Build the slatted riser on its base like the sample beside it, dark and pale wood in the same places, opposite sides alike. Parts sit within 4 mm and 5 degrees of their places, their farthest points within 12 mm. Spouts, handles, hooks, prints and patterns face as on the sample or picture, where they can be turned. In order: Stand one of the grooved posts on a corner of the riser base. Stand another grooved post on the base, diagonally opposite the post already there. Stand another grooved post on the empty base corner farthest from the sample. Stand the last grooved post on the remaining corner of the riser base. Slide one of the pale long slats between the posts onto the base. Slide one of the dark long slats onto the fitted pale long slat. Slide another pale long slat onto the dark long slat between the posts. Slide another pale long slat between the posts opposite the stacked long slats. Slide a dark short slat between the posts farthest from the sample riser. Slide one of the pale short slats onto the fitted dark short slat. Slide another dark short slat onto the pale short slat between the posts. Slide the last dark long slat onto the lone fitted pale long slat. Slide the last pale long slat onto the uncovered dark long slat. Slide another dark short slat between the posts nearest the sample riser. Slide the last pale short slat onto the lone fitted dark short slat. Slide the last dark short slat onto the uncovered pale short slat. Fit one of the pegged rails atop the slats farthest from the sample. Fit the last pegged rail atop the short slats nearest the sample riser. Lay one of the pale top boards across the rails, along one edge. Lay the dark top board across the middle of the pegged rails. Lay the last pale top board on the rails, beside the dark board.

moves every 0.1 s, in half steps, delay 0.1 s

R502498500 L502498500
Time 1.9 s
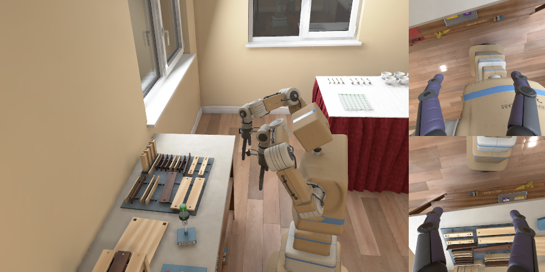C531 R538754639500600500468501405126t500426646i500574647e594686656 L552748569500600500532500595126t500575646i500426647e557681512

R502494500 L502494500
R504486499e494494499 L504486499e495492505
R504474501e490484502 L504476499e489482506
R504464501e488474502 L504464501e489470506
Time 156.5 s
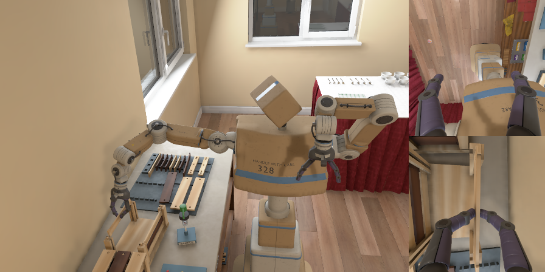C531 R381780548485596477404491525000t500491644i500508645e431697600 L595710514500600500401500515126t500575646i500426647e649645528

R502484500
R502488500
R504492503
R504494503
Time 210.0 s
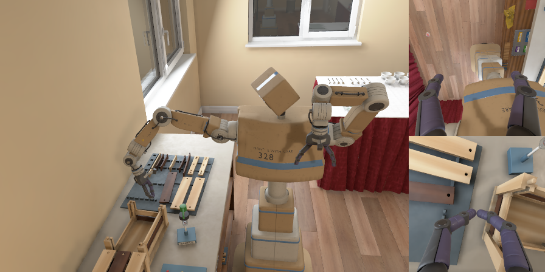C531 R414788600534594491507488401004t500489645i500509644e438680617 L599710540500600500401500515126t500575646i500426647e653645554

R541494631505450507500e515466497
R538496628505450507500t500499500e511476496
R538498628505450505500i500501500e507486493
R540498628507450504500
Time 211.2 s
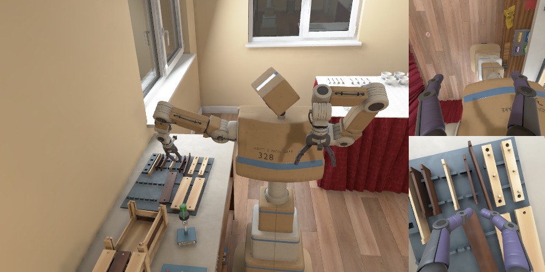C531 R438792682519593532592495460013t500485646i500514647e436687622 L599710540500600500401500515126t500575646i500426647e653645554

R523524572507472495500
R515526546505482497500
R508524522
R504518509502498500500
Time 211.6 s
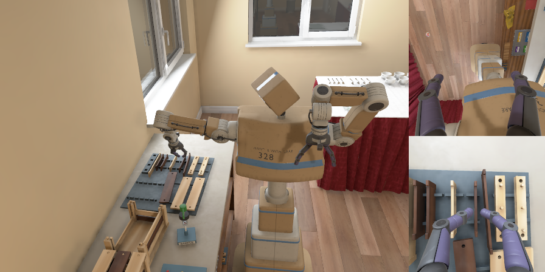C531 R442797696516591539597493477013t500485646i500514647e434698626 L599710540500600500401500515126t500575646i500426647e653645554

R502512500
R502506500
hold
hold
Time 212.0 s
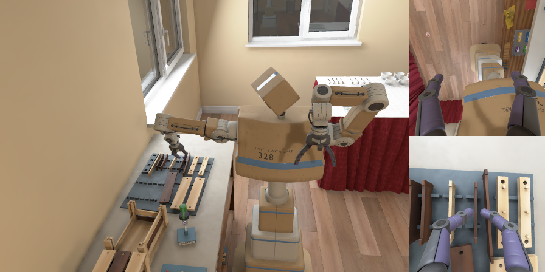C531 R442800696515591539597493477013t500485646i500514647e434700626 L599710540500600500401500515126t500575646i500426647e653645554

hold
hold
hold
R502498500
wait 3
R502512498
R502528498502500500500
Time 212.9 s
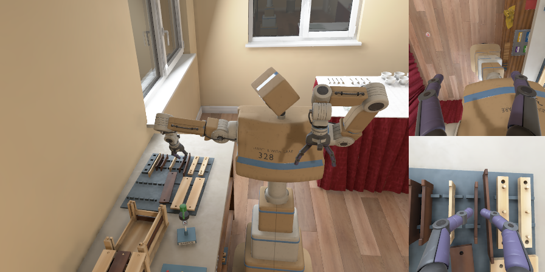C531 R442801696515591539597493477013t500485646i500514647e434700626 L599710540500600500401500515126t500575646i500426647e653645554

R502532498
R502528500
R502520500
R502510500
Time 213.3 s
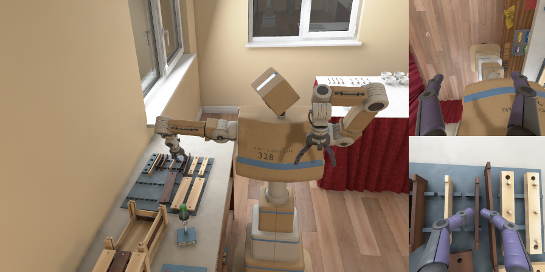C531 R442807696515590540597493477013t500485646i500514647e434705627 L599710540500600500401500515126t500575646i500426647e653645554

R502502500
hold
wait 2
Rt500506500i500495500
hold
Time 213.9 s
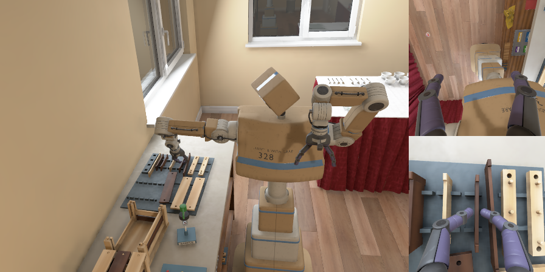C531 R442808696515590540597494477013t500485646i500514647e434705627 L599710540500600500401500515126t500575646i500426647e653645554

Rt500506500i500495500
Ri500494500
Rt500511495i500484493
Rt500521488i500470481
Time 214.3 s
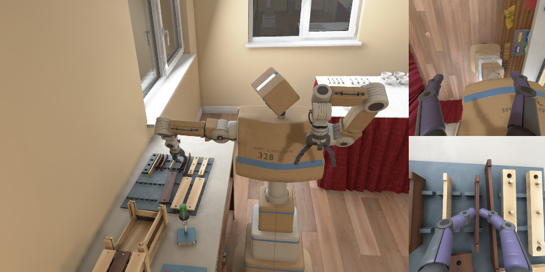C531 R442808696515590540597494477004t500490647i500510648e434705627 L599710540500600500401500515126t500575646i500426647e653645554

Rt500529481i500460470
Ri500462472
R502492502i500461472
R504484503500502502500t500527483
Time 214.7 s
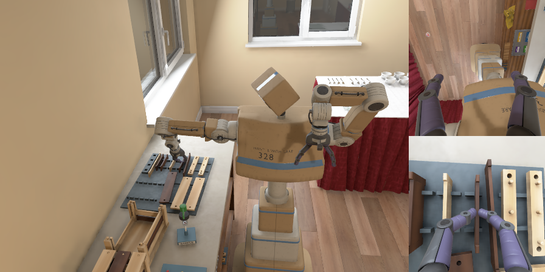C531 R442808696515590540597494477000t500492645i500509646e434705627 L599710540500600500401500515126t500575646i500426647e653645554

R504476503
R502468500e498486489
R502466500e498484487
R504468501e500486492
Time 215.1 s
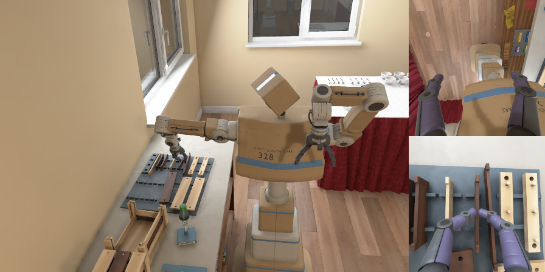C531 R442804696515590540597495477000t500492645i500509646e434703626 L599710540500600500401500515126t500575646i500426647e653645554

R502480500498500500500e501486496
hold
hold
hold
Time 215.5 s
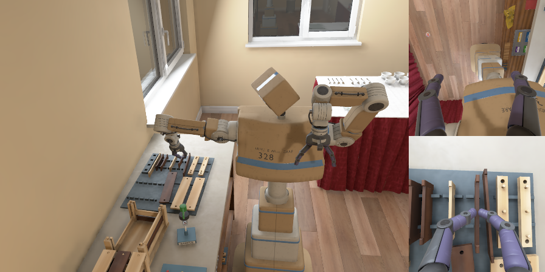C531 R442800696515591540597494477000t500492645i500509646e434700625 L599710540500600500401500515126t500575646i500426647e652645554

hold
R503476496500498500500
R500452488500496500500
R493438462500486500500
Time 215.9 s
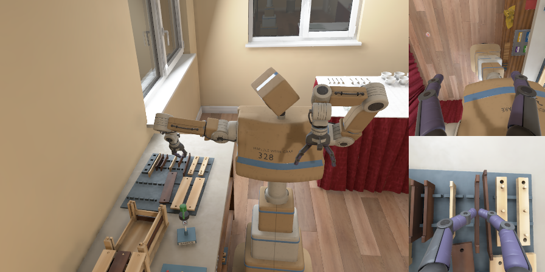C531 R442795695514590540597494478000t500492645i500509646e434696623 L599710541500600500401500515126t500575646i500426647e653645554

R485434434500476500500
R478438406500468498500
R473444387500460498500
R471452378500456498500
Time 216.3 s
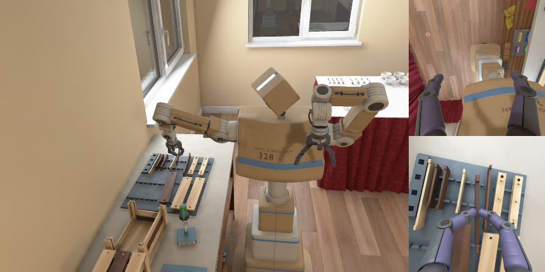C531 R437782676505590543600494501000t500492645i500509646e440676610 L599710540500600500401500515126t500575646i500426647e652645554

R470458376498456498500
R469464378498456498500e545452415
R469468378498456498500
R476478395500462500500
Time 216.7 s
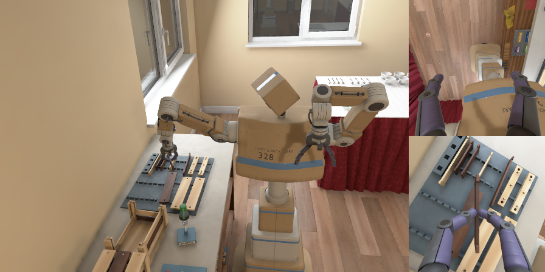C531 R429774649492590542594493533000t500492645i500509646e450664591 L599709540500600500401500515126t500575646i500426647e653645554

R481484413498468500500e540474463
R481484421498472500500e531456529
R477482410498468500500e523448570
R471478390500460500500e514464562
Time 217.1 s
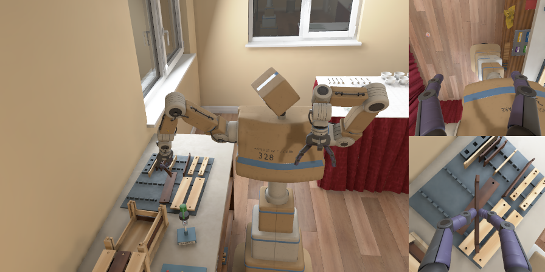C531 R424771630483591539583493555000t500492645i500509646e457656594 L599709540500600500401500515126t500575646i500426647e653645554

R468478375500454500500e503486535
R467482369502454500500e488504520
R466486371502454500500i500460471e475518511
R470488376500454500500e468530506
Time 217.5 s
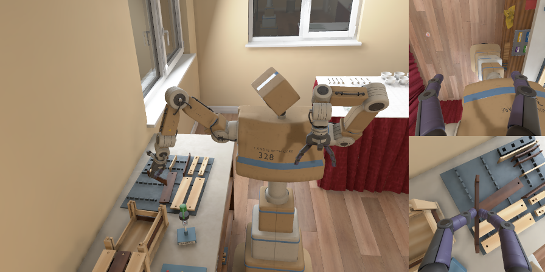C531 R416768603471590532560491579000t500492645i500509646e456655599 L599710540500600500401500515126t500575646i500426647e652645554

R469492378498454500500e464538497
R472496384500456500500e464544487
R479504410500466502500e474540475
R485514430500474502500
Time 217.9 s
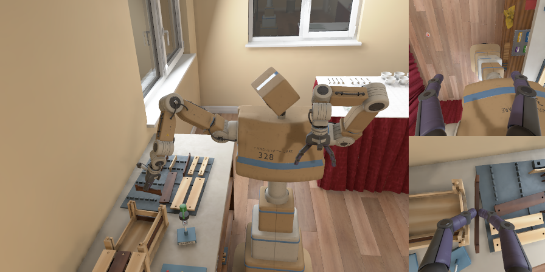C531 R410768578463590522534491594000t500492645i500509646e449663597 L599710540500600500401500515126t500575646i500426647e653645554

R492518460498484500500
R499518485
R502516500
R502512502
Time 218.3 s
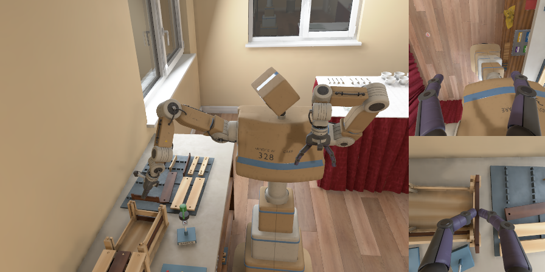C531 R408772573462590519527491596000t500492645i500509646e448667593 L599709540500600500401500515126t500575646i500426647e653645554

R502508502500500502500
R504504503
R504502503
hold
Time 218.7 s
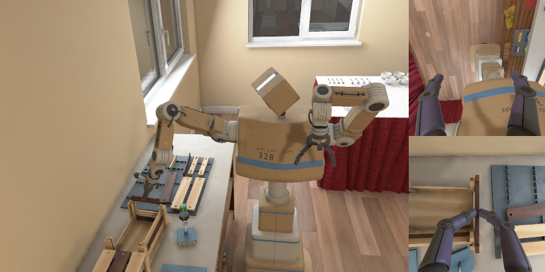C531 R408774573461590519528492596000t500492645i500509646e447668592 L599710540500600500401500515126t500575646i500426647e653645554

R502498502
hold
hold
R502500502498500500500
R501506504496500501500
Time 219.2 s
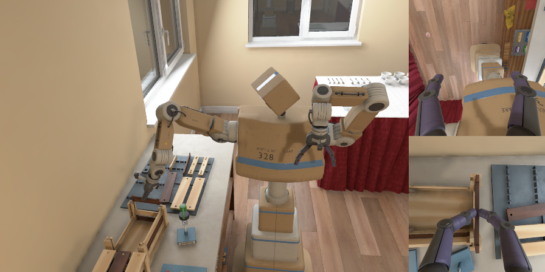C531 R408775573461590519527492596000t500492645i500509646e447668593 L599710540500600500401500515126t500575646i500426647e653645554

R501508504
R501506504
R502502502
hold
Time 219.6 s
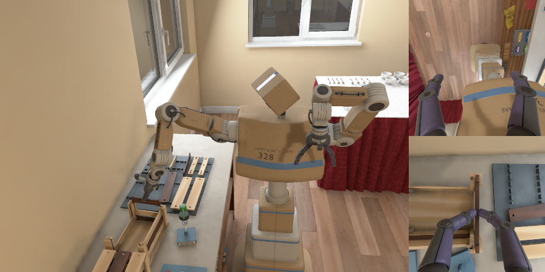C531 R408777573461590517528493596000t500492645i500509646e446670593 L599710540500600500401500515126t500575646i500426647e653645554

R504498501
hold
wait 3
R504496503500502500500
R504500503
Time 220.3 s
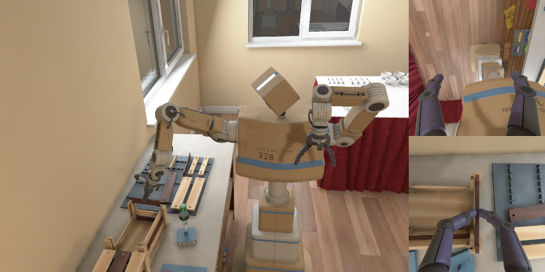C531 R408777573461590518528493596000t500492645i500509646e446670593 L599710540500600500401500515126t500575646i500426647e653645554

R502504502
R502506502
R504506503
R504504503
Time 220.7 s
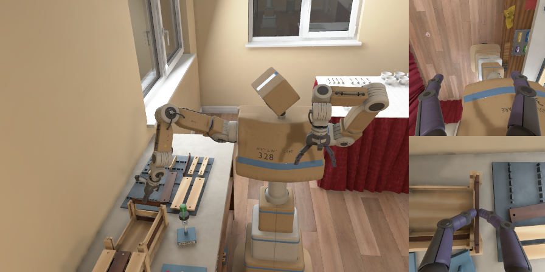C531 R408779573461590518528493596000t500492645i500509646e445671592 L599710540500600500401500515126t500575646i500426647e653645554

hold
hold
R502496500
hold
R502506500
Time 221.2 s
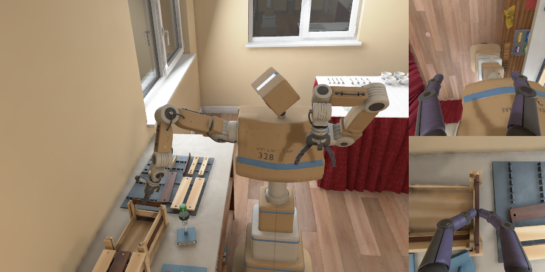C531 R408779573461590518528493596000t500492645i500509646e445671592 L599710540500600500401500515126t500575646i500426647e653645554

R504524499
R504532499498498500500
R504526501
R504516501t500526484i500460470
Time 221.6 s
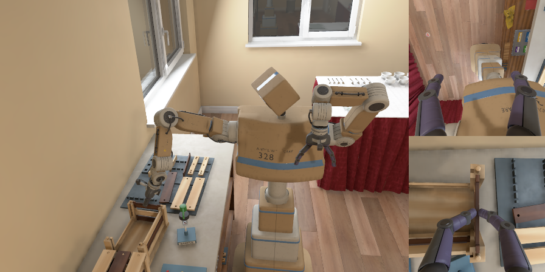C531 R408785573461591517528494596000t500492645i500509646e444675590 L599710540500600500401500515126t500575646i500426647e653645554

R504510499
R504504499
hold
R502498500
